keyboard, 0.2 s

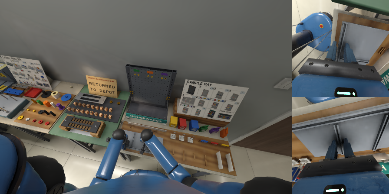R 13 881 266, 3 99 14, -98 0 20, 24. L -159 882 235, 0 100 -1, 20 1 98, 26. Base. Camera 925, 0 78 62, 100 0 0

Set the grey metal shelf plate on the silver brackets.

R> r1 s1 x24 L> x26
